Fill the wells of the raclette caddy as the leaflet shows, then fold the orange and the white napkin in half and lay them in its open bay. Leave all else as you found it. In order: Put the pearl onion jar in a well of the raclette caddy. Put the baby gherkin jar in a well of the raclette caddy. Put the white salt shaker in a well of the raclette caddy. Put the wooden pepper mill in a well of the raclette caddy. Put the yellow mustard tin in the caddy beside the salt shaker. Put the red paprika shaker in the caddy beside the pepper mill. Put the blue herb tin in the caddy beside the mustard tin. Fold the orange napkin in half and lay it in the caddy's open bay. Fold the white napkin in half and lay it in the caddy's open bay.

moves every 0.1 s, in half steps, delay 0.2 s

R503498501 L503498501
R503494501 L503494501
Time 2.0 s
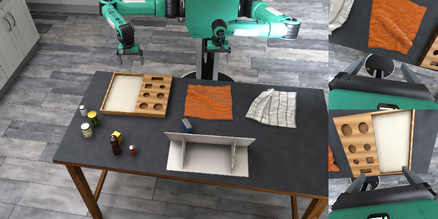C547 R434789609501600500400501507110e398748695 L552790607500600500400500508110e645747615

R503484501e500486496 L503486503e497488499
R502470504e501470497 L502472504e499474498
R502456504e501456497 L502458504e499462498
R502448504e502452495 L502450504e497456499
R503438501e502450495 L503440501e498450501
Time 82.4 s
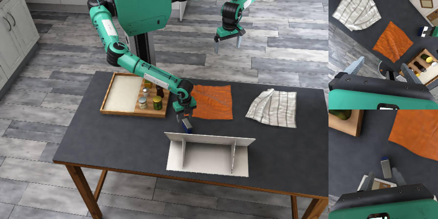C547 R505819529500600500593501537054e425740572 L560754584500600500405500467110e600718667

R515524500500496500500
R513540501
R507550501
R500542500
R496528502
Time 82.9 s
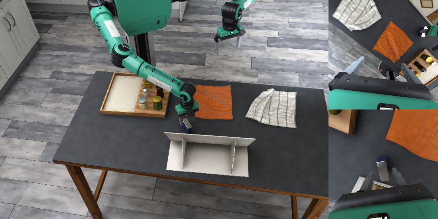C547 R508827528499600500592501538054e431746575 L561754584500600500406500467110e600718667

R496512502
hold
hold
R496498502499500498468
hold
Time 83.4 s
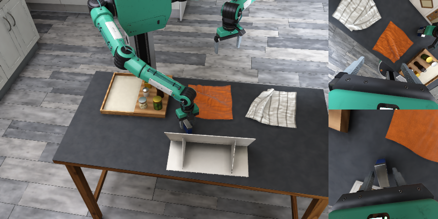C547 R508831528499600500592500538054e432749576 L560754584500600500405500467110e600718667

hold
R497496503
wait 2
R497498503500500500493
hold
R496498502500500500504
R498496501
hold
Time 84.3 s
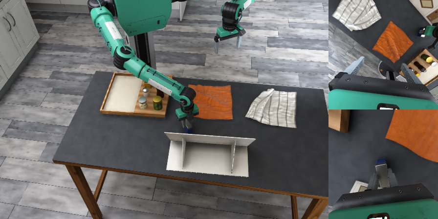C547 R508831529500600500592500538027e431749576 L560754584500600500405500467110e600718667

hold
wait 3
R494496502
hold
hold
hold
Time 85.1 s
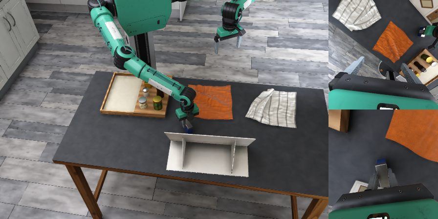C547 R508831528500600500592500538027e431749576 L561754584500600500405500467110e600718667

R498486505500498500490e510488502
R498470510e498482496
R495452528500500500500e477470486
R493444553e461460480
R491446580e456452480
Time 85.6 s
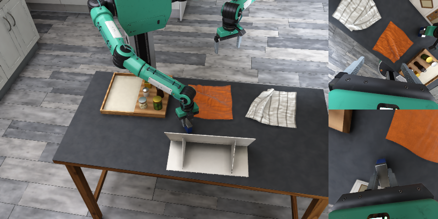C547 R508826531500600500592500539027e428745574 L561754584500600500405500467110e600718667

R490458598e462458484
R490472609502498499500e468470487
R491482611502492499500e479478492
R492488612502482499500e487486495
R492492612501472502500e495488498
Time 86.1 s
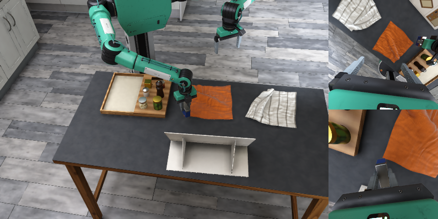C547 R506817555500600500591500541027e418733569 L560754584500600500406500467110e600718667

R490494613501466502500e500492500
R490496613502464499500e503492501
R487498612502464499500e510494502
R484498609502464499500e511496504 Le498500496
R480498605500462500500e512494503
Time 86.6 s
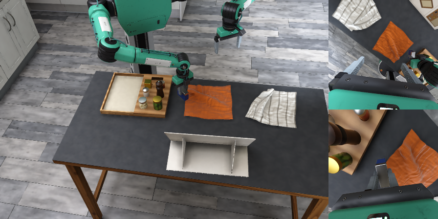C547 R504816581500600500578500563027e417730569 L560754584500600500405500467110e600718667

R474498596500462500500
R467496590501464502500
R458498590503468501500
R442498584502470499500e490494498
R426498576500470500500e481492495
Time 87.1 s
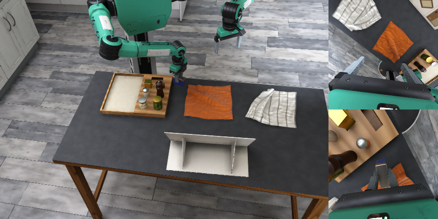C547 R498816606500600500553501585027e419728569 L560754584500600500405500467110e600718667

R408498555500468500500e458486490
R398498535501468502500
R405500521503470501500
R420506517501474502500
R446508510500482500500
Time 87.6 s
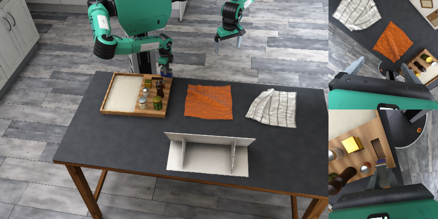C547 R476815621500600500527500596027e408725567 L560753584500600500405500467110e600718667

R466510508500490500500
R483508505
hold
hold
R498498501
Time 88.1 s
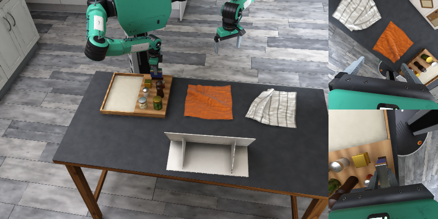C547 R466818623500600500516500599027e403726566 L561754584500600500406500467110e600718668

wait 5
R498500501
R500500500
hold
hold
hold
R499506503
R502514504
R502520504500498500500
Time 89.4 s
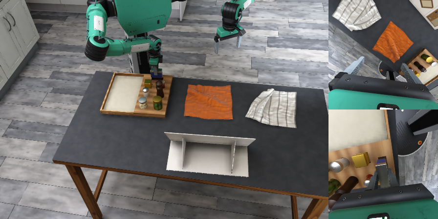C547 R467818623500600500516500599027e403726566 L560754584500600500405500467110e600718667

R501520502
R499520503
R498518501
R496520502
R498526501
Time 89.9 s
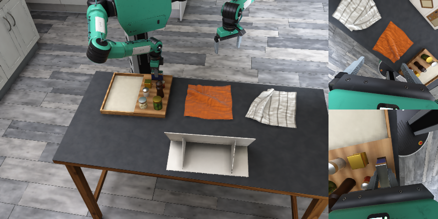C547 R467824623500600500515500599027e405730566 L560754584500600500405500467110e600718667

R500526500
R500518500
hold
hold
hold
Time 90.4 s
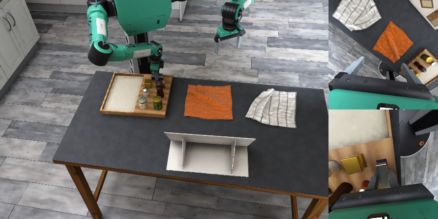C547 R467829623500600500515500599027e405734567 L560754584500600500405500467110e600718667

hold
R501504502500500500517
hold
hold
R496498502
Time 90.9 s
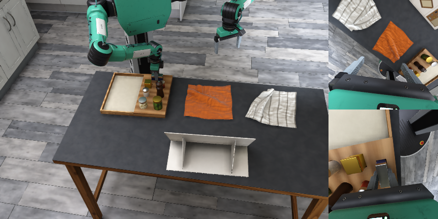C547 R467829623500600500515500599041e406734567 L560754584500600500405500467110e600718667

hold
hold
hold
hold
R498486501 L498498501500544500460
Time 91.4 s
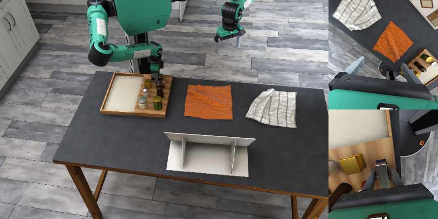C547 R467829623500600500515500599044e405734567 L560754584500600500405500467110e600718667

R498470501 L496498502500588500460
R498448501 L496498502500610500460
R498432501 L496498502500610500471e498504494
R498438501 L496498502500610500500
R499458503500508500507 L498498501500604500500
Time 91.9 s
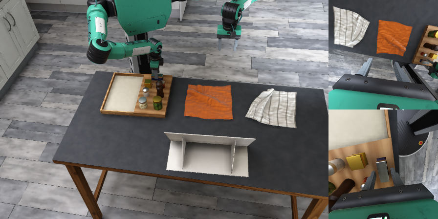C547 R467820623500600500515500599044e404728566 L560754584499600500407499536051e600720667

R498480501500542500500 L499502492500570500500
R498494501500580500500e493510499 L502512480500534500500
R498500501500600500500 L504526459499520498500
R498498501500604500500 L506540443499522498500e480508459
R498498501500604500500 L508556433500528500500
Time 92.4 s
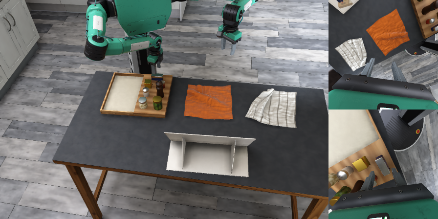C547 R467814623500600500559500581051e402726566 L561756580500600500440500580051e598722663

R496500502500604500500 L510566432500530500500
R498500501498604501500 L510576437497532499500
R499500503500604500500 L508582442497532499500
R499498503499604498500e492522501 L508586453497534499500
R496500502500604500500 L505588461500534500500
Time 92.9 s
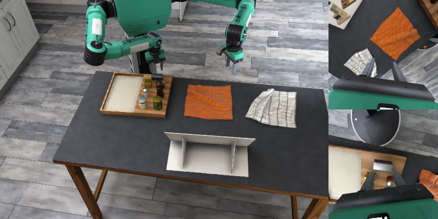C547 R467814623500600500600500501051e399734566 L564775563499600500463500593051e592728652

R496498502500604500500 L504592468500536500500
R499500503500598500500 L504598474499536498500
R511500500498566501500 L503598481497536499500e482542479
R528500494500534500500 L501598487497534499500e483542486
R551500482500522500500 L499592494498530501500e484544487
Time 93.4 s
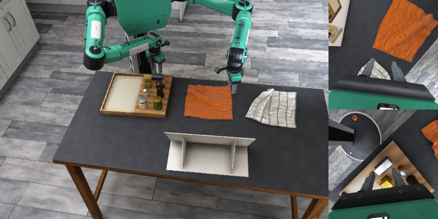C547 R469814623500600500566500425051e398740566 L566802554500600500498500600051e587739646

R571500467500524500500 L499582498500526500500e484538487
R578502449499528498500 L500558500499518498500
R576502434499532498500e530500504 L497534499499512498500
R567502423499536498500 L496512502
R558502416499538498500
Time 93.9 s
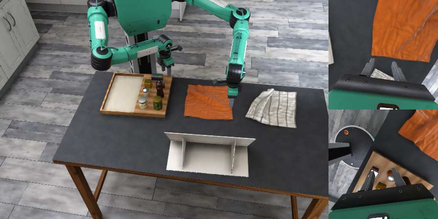C547 R486815612500600500548501412051e407741567 L566818553500600500515500599051e585747644

R547502408498538501500 L499498503
R543502403498538501500
R541502397499536498500e510502502
R536504397499536498500e517502504
R531502404497538499500
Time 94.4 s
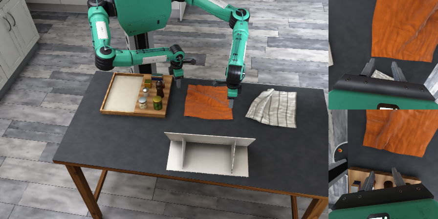C547 R499816588499600501516501401051e411742568 L566819553500600500516500599051e585747644

R528504414497536499500
R525506422499530498500
R523508431499522498500
R515510450497514499500
R508510468
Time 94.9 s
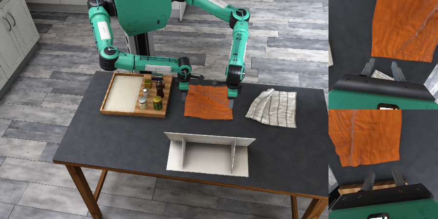C547 R507818566500600501487501401051e416744569 L566819553500600500516500599051e585747644

R503504486500502500500
R498500496500502500500
hold
hold
hold
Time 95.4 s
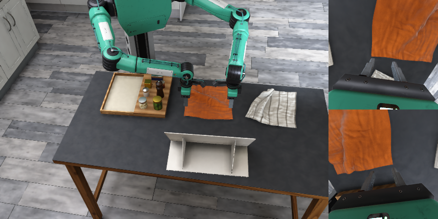C547 R509819561499600500484500401051e418746570 L566819553500600500516500599051e585747644

hold
hold
R498496501
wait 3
R500508504 L496506502
R502518506e509510505 L498518501500502500500
R507536506500502500500e521518508 L499536503500504500500
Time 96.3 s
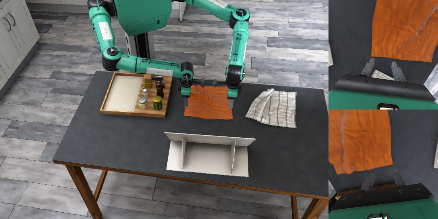C547 R509820561500600500484500401051e418746570 L566820553500600500516500599051e585747644

R509550507500504500500e523526512 L501550502500504500500
R510558509499504498500 L501556502
R507554506 L499554503500502500500
R504544505500502500500 L498544501
R500534504 L497534503
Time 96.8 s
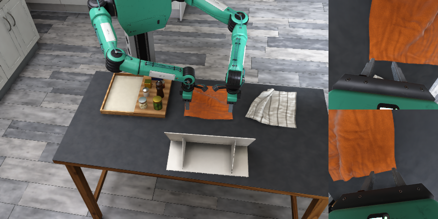C547 R511831563500600500481500402051e422752573 L567831553500600500518500598051e582754643

R499524503 L499522503
R496516502 L499514503
R498506501 L498504501
hold
hold
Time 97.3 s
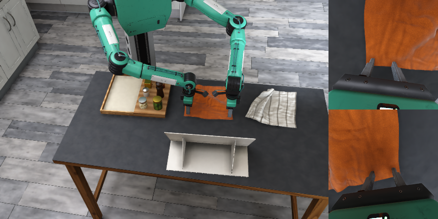C547 R512838563500600500481500402051e423756574 L567839553500600500519500598051e581757642

L498498501
hold
hold
L498502501
L498504501
L498504501
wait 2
R498502501500500500494 L497504503500502500494
R498504501500500500490 L497502503500502500490
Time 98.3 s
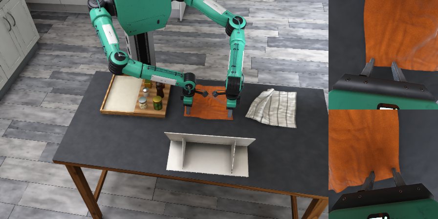C547 R512838563500600500481500402050e424756574 L567839553500600500519500598050e581757642

R497504503
L499502503
R497504503500500500494 L499502503500500500494
L498502505
R497504503
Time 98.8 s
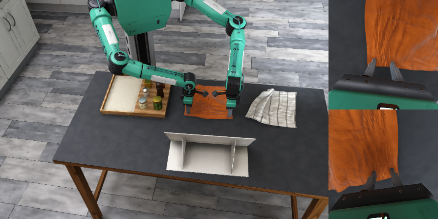C547 R512838563500600500481500402036e424756574 L566839553500600500520500598035e581757643

hold
R497504503500500500494 L499502503502500499495
hold
R497504503500500500493 L498502505500500500492
R498504505
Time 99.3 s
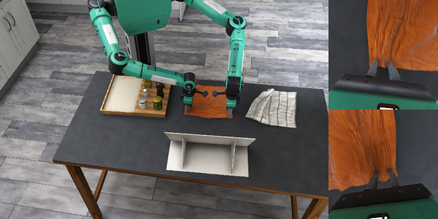C547 R512838563500600500481500402030e424756574 L566839553500600500520500598030e581757643

R498504505500500500490 L499502507500500500492
R498504505
R498504505500500500495 L501502506500500500494
hold
R499504507500500500495 L501502506500498500495
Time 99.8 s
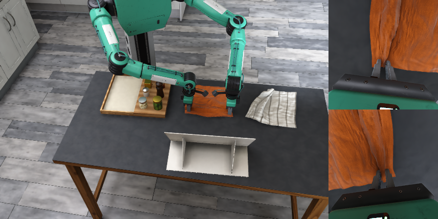C547 R512838564500600500480500402011e424756574 L567839554500600499520501598008e582757644

R497504508500500500495 L499502507
R497504508 L499502507
R498504510
L499502507
R498504510 L499502509
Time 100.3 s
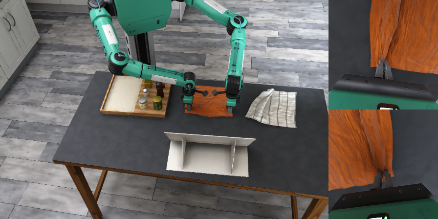C547 R512838564500600499480499402008e423756574 L567839555500600499519501598002e583757644

R499502509
R500492511 L499490509
R499480509 L499478509
R499468507 L501468506
R498468505e500480496 L498468505e503484497
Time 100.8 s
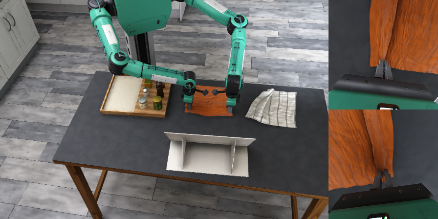C547 R513837566500600500481500402008e423756574 L567837556500600499519501598002e584756646

R497480503 L497480503e499488494
R496492502 L496492502
L498498501
hold
hold
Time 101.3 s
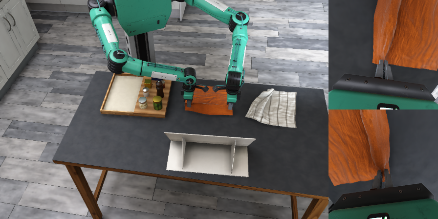C547 R513833566500600500481500402008e423752573 L567833556500600499519501598002e585754646

hold
R498486505 L498484505
R499468509 L500468511
R501442517 L502442519
R502420525 L503420527
R505406531e501450493 L502404530
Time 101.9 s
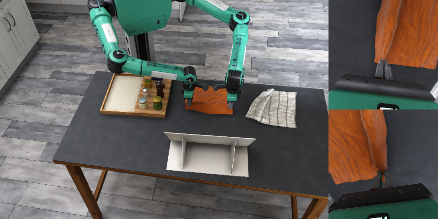C547 R513829567500600500481500402008e422750572 L567829557500600499519501598002e588751648

R505400533e504444494 L503398532
R505398533 L503398533e522452521
R503398532 L503400533
R504398529 L502398530
R503398527 L503396527
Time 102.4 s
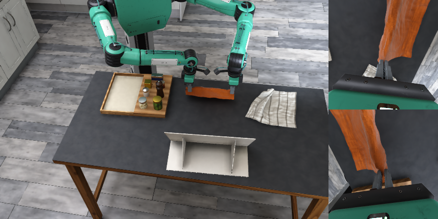C547 R515802576500600500481500402008e422736571 L569802566500600499519501598002e595739657

R504396524e506444504 L502396525
R502394521e507440506 L501394522
R501390517e505444507 L500390515
R498388512e506448508 L498386512
R498386505e509444511 L499384507
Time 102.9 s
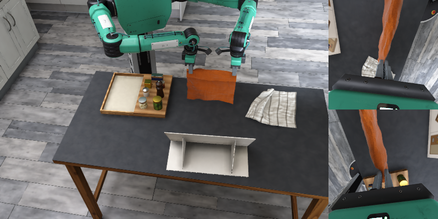C547 R516777581500600500481500402008e423721571 L570778571500600499519501598002e598728662

R497386503e510446513 L497386503
R499390503e511448515 L496392502
R498402501e509452516 L496402502
R498428501e507464512 L499426503e486458488
R497454503 L496452502e489458496
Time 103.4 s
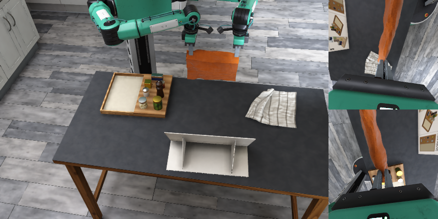C547 R516748582500600500481500402008e424707575 L570749573500600499519501598002e596717660

R496478502 L498478501e493472499
L498492501e496492495
hold
L496498502
hold
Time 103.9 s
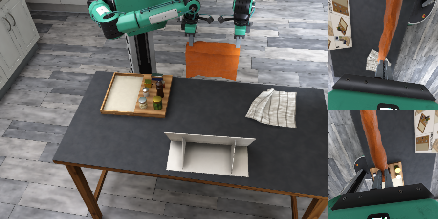C547 R516740582500600500481500402008e425703576 L571741572500600500519500598002e595711660

hold
hold
hold
R496500502
hold
